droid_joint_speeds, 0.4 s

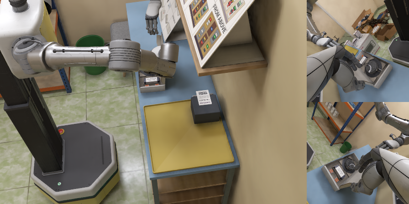R joints 99 48 -129 95 3 32 57, 588 -60 988, 10 14 -99, -33 94 10, 39, tips 14 22 134, 25 78 135, 6 78 135, -11 79 131. L joints 51 58 -44 98 113 -77 -75, 601 218 988, 9 -14 -99, 41 91 -10, 39, tips 14 -23 134, 25 -78 135, 6 -78 135, -11 -79 131. Torso joints 787. Base. Camera 455 -1254 2170, 5 64 -77, 99 -15 -6

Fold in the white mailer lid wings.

[-0.16, 0.31, 0.12, 0.29, 0.31, -0.43, 0.33, 0.79, 0.003, 0.025, 0.000, 0.000, -0.018, 0.000, 0.000, -0.017, 0.000, 0.000, -0.019, 0.000, -0.19, 0.19, 0.11, 0.06, 0.05, 0.40, 0.67, 0.76, 0.003, -0.016, 0.000, 0.000, 0.019, 0.000, 0.000, 0.017, 0.000, 0.000, 0.017, 0.000, 0.000, 0.000, 0.000, 0.000]
